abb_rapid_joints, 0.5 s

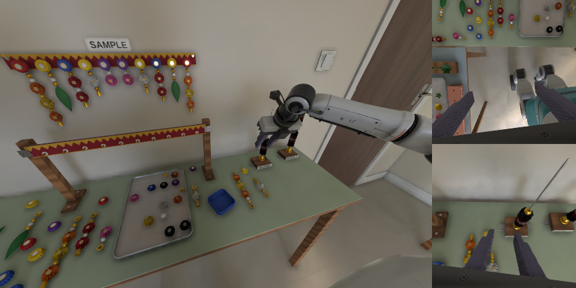R joints 97 78 -88 109 -108 78 -130, 521 -437 177, 48 -15 -86, -30 -95 0, 41. L joints 1 129 44 115 -34 103 -132, 260 267 378, 0 0 -100, 0 -100 0, 128. Torso joints 302. Head -26 33. Camera 150 -39 511, 75 -36 -55, -43 -90 0
T_ROB_R: MoveAbsJ [97.3,77.6,-88.2,109.3,-108.4,78.1,-129.7], vmax, fine, tool0;
T_ROB_R: g_MoveTo 41.1;
T_ROB_L: MoveAbsJ [1.1,128.6,43.9,115.5,-34.4,103.5,-131.6], vmax, fine, tool0;
T_ROB_L: g_MoveTo 128.0;
Set_torso [301.8];
Set_head [-25.5,33.4];

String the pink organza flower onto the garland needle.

T_ROB_R: MoveAbsJ [95.6,62.1,-88.2,112.0,-110.9,80.3,-119.2], vmax, fine, tool0;
T_ROB_L: MoveAbsJ [1.1,128.6,43.9,115.6,-34.4,103.4,-131.6], vmax, fine, tool0;
Set_head [-25.4,33.4];
